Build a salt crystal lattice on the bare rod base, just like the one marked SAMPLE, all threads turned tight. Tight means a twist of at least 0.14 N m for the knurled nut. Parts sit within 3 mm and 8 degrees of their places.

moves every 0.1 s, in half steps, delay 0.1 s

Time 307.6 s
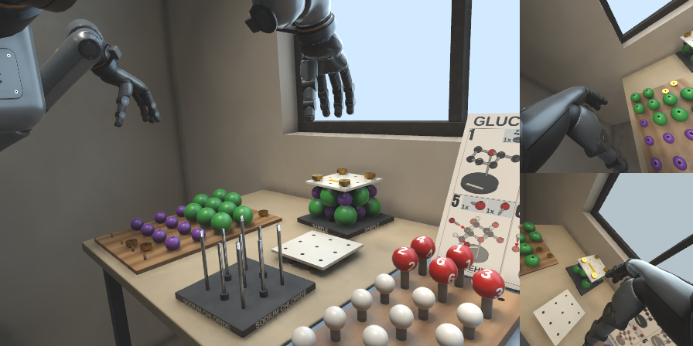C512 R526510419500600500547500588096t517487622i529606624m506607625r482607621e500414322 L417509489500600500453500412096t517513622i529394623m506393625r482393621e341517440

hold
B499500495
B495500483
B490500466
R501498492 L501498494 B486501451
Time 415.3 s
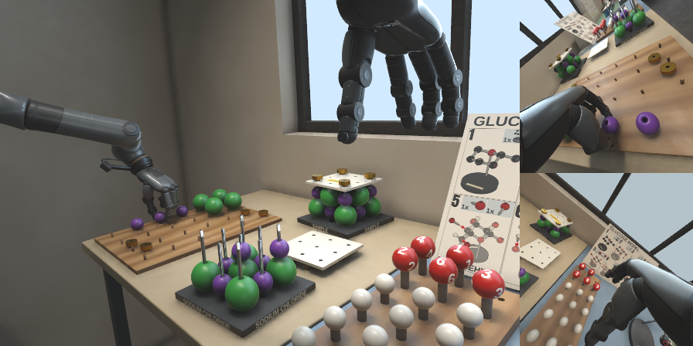C512 R531510344500600500579501561096t517487622i529606623m506607625r482607621e467414266 L425575490499600500406499535013t515475623i525434624m506456572r487460564e338489455

L502482500t503485497m500500497r500500497
L504466498m500500497
L511454485500504500500m500500497r500500497e493470509
L523450468500512500500
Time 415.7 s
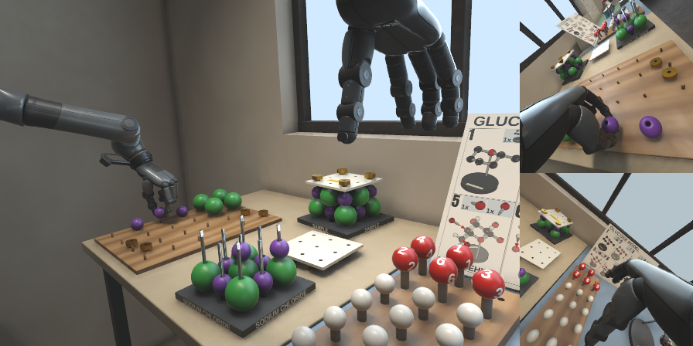C512 R531510344500600499579501561096t517487622i529606623m506607625r482607621e467414266 L425570489499600500407499536013t515475623i525435624m506456568r487460561e337488456

L540458448500520500500t503490498i499509498m500500497r500499497
L552470431500528500500t503494499i499505499m500500497
L559474422500532500500
L561476420498532500500m500499499r500499499
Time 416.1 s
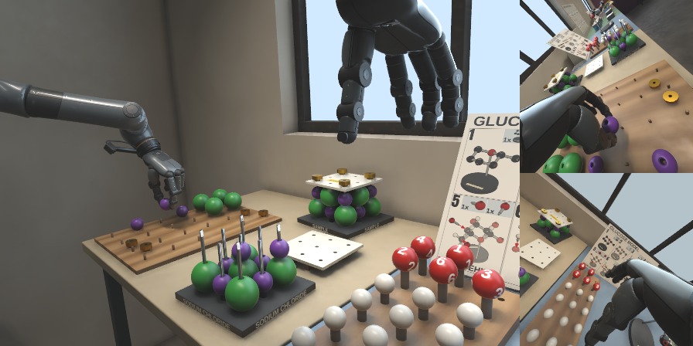C512 R531510344500600500579500561096t517487622i529606623m506607625r482607621e467414266 L435562477500600501414499551014t516475623i525434625m506456565r487459558e339484457

L561476418498530500500
L559474418500530500500e547510508
L559474420500532500500e555510507
L561474420500532498500e561514505
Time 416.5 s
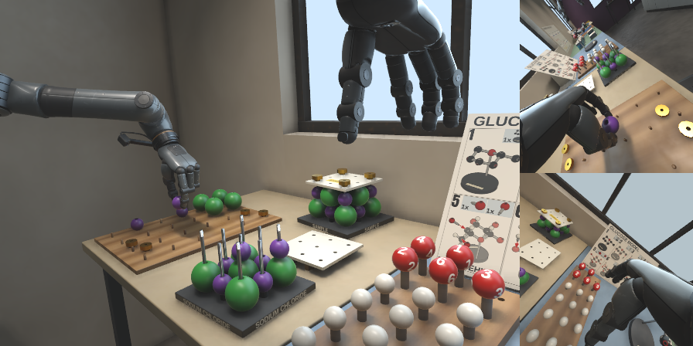C512 R531510344500600499579500561096t517487622i529606623m506607625r482607621e467414266 L448556460499600501428499569014t516476623i525434625m506455564r487458557e348487459

L563476418498532498500
L561476418498530500500
L561474418500530500500
L561474420500530500500
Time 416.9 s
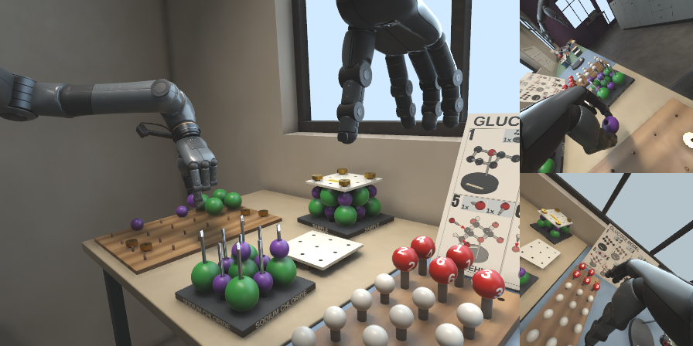C512 R531510344500600499579501561096t517487622i529606623m506607625r482607621e467414266 L461551443500600500446500584014t516476623i525434625m506455564r487458557e362491459

L561474420500532500500
L561474420500532498500i499507498
L559476420500530498500
L559476420500530500500t501491498i499509497e590490472
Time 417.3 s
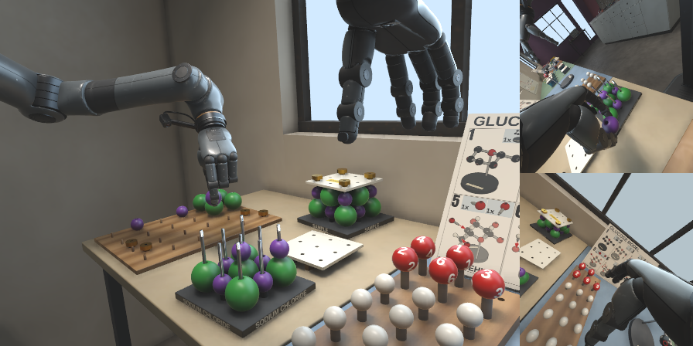C512 R531510344500600499579500561096t517487622i529606623m506607625r482607621e467414266 L474546426500600500467500594014t516476623i525434625m506455564r487458557e380493456

L556476427500530500500t502490498i499510497m500500499
L549482435500528498500t502488497i499512496r500499499
L532500455500518498500t503486497i499513496
L516514476t503485496i499514495
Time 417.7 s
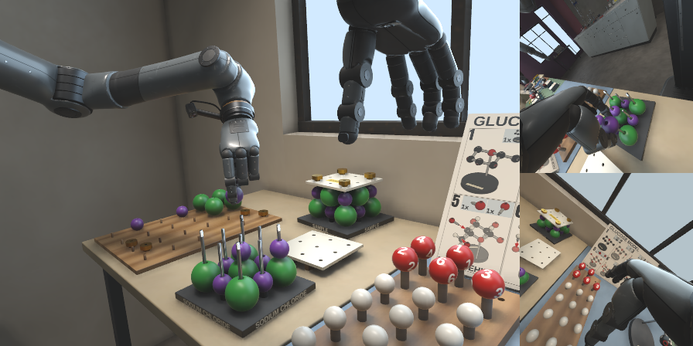C512 R531510344500600500579501561096t517487622i529606623m506607625r482607621e467414266 L486542411500600500488500599014t516475623i525434624m506455564r486457557e398491449

L505512492
L500504500t502490498i499510497
Lt502494499i500506499
R500500500
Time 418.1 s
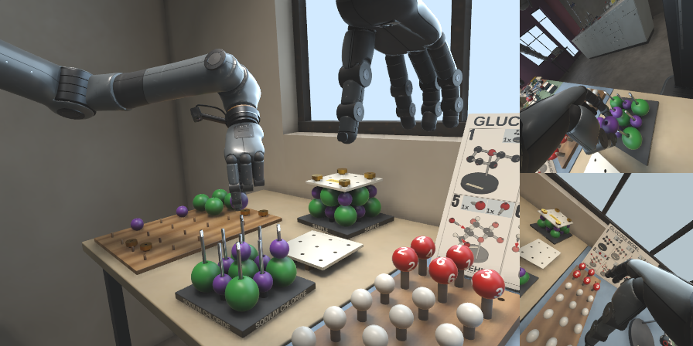C512 R531510344500600500579500561096t517487622i529606623m506607625r482607621e467414266 L487544409500600500489500599014t516475623i525434624m506455563r486457556e401492447

Lt502494499r500500501
L502502500m500500501
L502506500500502502500
L500508500
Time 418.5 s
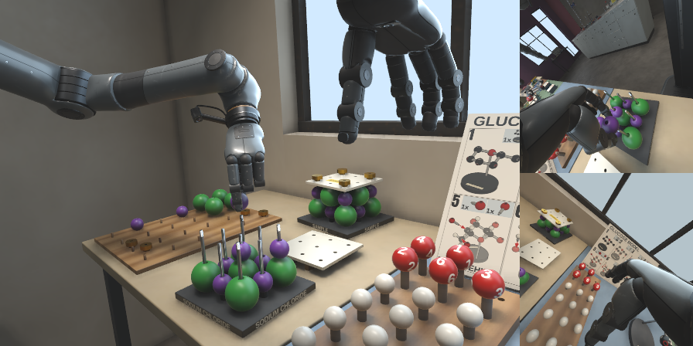C512 R531510344500600500579501561096t517487622i529606623m506607625r482607621e467414266 L487545409500600500489500599014t516476623i525433625m506455564r486457557e401492447

L500508500
L500510500
L500510498
L500512498
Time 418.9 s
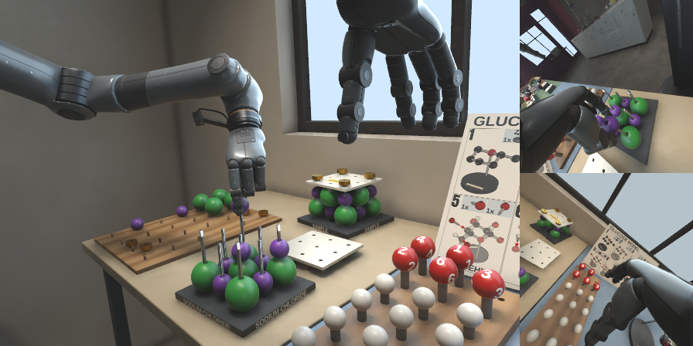C512 R531510344500600500579501561096t517487622i529606623m506607625r482607621e467414266 L487547409500600500490500599014t516476623i525434625m506455564r486457557e402492446

L500512500
L500512500
L500510500
L500506500
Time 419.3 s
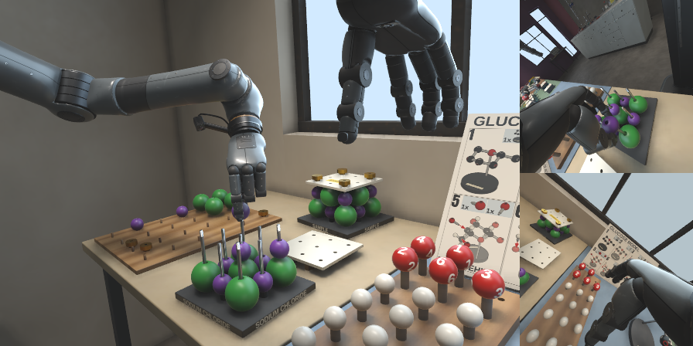C512 R531510344500600500579501561096t517487622i529606623m506607625r482607621e467414266 L487549409500600500490500599014t516476623i525434625m506455564r486457557e402493445

hold
hold
L498512500
L498526500
L500540500
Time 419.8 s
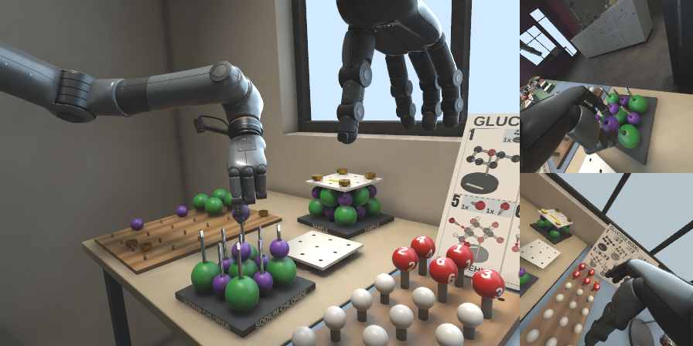C512 R531510344500600500579500561096t517487622i529606623m506607625r482607621e467414266 L487550409500600500490500599014t516476623i525434625m506455564r486457557e402494445

L500544500t501496500i500505499
L500540500t500499500i500502500
L500530500t500501500i500499500
L500516500i500499500
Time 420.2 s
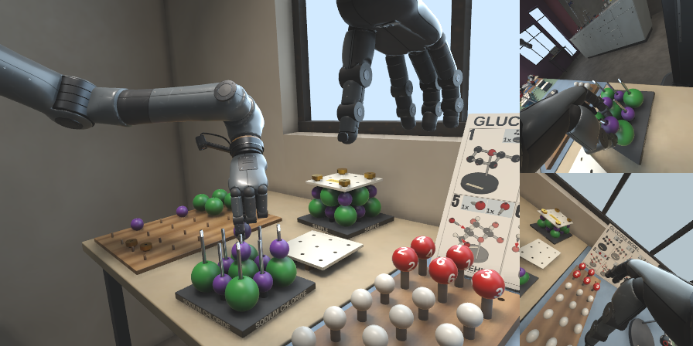C512 R531510344500600500579501561096t517487622i529606623m506607625r482607621e467414266 L487559409499600500490500599015t516476624i525433625m506455564r486457557e402497442

Lt500502500i500498500
Lt500502500i500497500
Lt500503500i500497500
Li500497500m500501504r500502503
Lm500500506r500501505
